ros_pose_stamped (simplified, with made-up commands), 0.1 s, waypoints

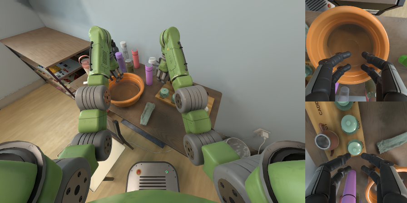R 631 -81 925, 0 0 -100, -74 68 0, 24, tips 19 -20 147, 18 20 146, -18 20 147, -18 -20 146. L 641 247 926, 0 0 -100, 48 88 0, 25, tips 18 21 147, 18 -21 147, -18 -21 147, -18 20 147. Base. Head 0 53. Camera 109 -1 1383, 60 0 -80, 0 -100 0
right_pose: {position: {x: 0.6312, y: -0.0807, z: 0.9248}, orientation: {x: -0.402, y: 0.916, z: -0.001, w: 0.000}}
right_gripper: {position: 0.0241}
right_thumb: {thumb_x: 0.0186, thumb_y: -0.0202, thumb_z: 0.1467}
right_index: {index_x: 0.0184, index_y: 0.0199, index_z: 0.1462}
right_middle: {middle_x: -0.0184, middle_y: 0.0203, middle_z: 0.1467}
right_ring: {ring_x: -0.0184, ring_y: -0.0203, ring_z: 0.1463}
left_pose: {position: {x: 0.6410, y: 0.2467, z: 0.9256}, orientation: {x: -0.249, y: -0.968, z: 0.000, w: 0.000}}
left_gripper: {position: 0.0251}
left_thumb: {thumb_x: 0.0183, thumb_y: 0.0206, thumb_z: 0.1472}
left_index: {index_x: 0.0184, index_y: -0.0205, index_z: 0.1466}
left_middle: {middle_x: -0.0184, middle_y: -0.0207, middle_z: 0.1466}
left_ring: {ring_x: -0.0184, ring_y: 0.0204, ring_z: 0.1465}
base: {forward: 0.0000, left: 0.0000, turn_left: 0.000}
head: {pan: 0.000, tilt: 0.929}

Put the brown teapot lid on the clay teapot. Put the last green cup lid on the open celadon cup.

right_pose: {position: {x: 0.6312, y: -0.0808, z: 0.9247}, orientation: {x: -0.396, y: 0.918, z: -0.002, w: 0.001}}
right_gripper: {position: 0.0236}
right_thumb: {thumb_x: 0.0186, thumb_y: -0.0199, thumb_z: 0.1463}
right_index: {index_x: 0.0184, index_y: 0.0203, index_z: 0.1463}
right_middle: {middle_x: -0.0184, middle_y: 0.0202, middle_z: 0.1461}
right_ring: {ring_x: -0.0184, ring_y: -0.0207, ring_z: 0.1464}
left_pose: {position: {x: 0.6410, y: 0.2465, z: 0.9255}, orientation: {x: -0.250, y: -0.968, z: -0.002, w: 0.000}}
left_gripper: {position: 0.0253}
left_thumb: {thumb_x: 0.0183, thumb_y: 0.0207, thumb_z: 0.1471}
left_index: {index_x: 0.0184, index_y: -0.0203, index_z: 0.1459}
left_middle: {middle_x: -0.0184, middle_y: -0.0202, middle_z: 0.1464}
left_ring: {ring_x: -0.0184, ring_y: 0.0201, ring_z: 0.1465}
base: {forward: -0.0041, left: 0.0281, turn_left: 0.216}
head: {pan: -0.008, tilt: 0.930}
